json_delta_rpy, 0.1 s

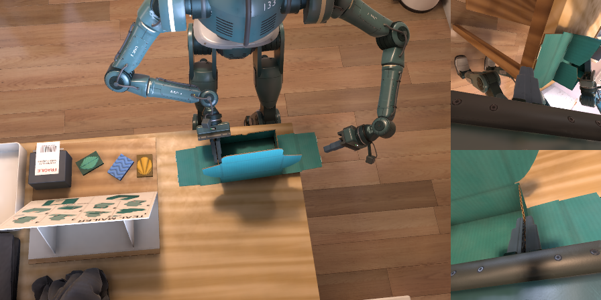R 417 -104 808, 88 8 -48, 5 -100 -7, 3. L 403 283 792, 3 -73 -68, 4 -68 73, 0. Base. Camera 965 -155 2323, -36 5 -93, 8 100 2

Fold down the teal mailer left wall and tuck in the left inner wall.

{"right": {"position": {"x": 0.0, "y": -2.0, "z": 0.0}, "rotation": {"roll": 2.6, "pitch": 0.0, "yaw": 0.0}, "grip": 0.00}, "left": {"position": {"x": 0.0, "y": -1.0, "z": -3.2}}}
